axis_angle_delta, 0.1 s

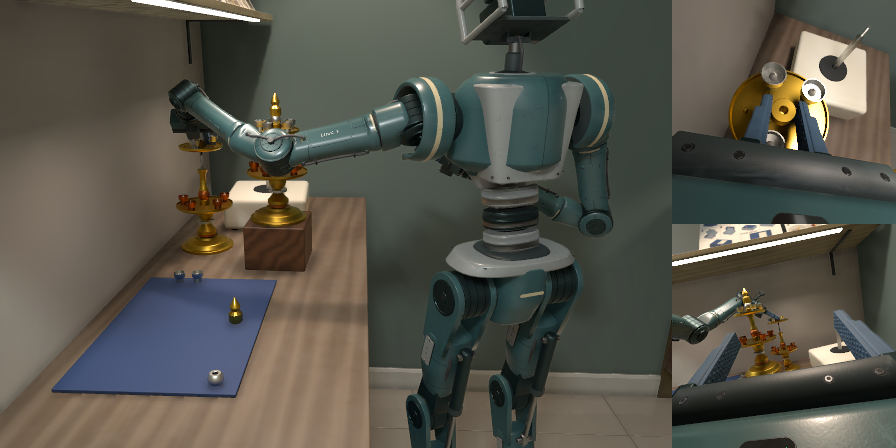R 305 75 306, 46 80 38, 87 -50 1, 110. L 523 641 315, 74 -21 -64, -27 -96 0, 28. Base. Camera -1060 800 577, 90 -32 -31, -33 -94 0

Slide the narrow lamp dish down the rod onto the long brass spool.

right position: 0.0 0.0 0.0
left position: 0.0 0.0 -0.7; rotation: -0.32 -0.93 -0.17 0.1; gripper: 1.5
base: 0.0 0.0 0.0
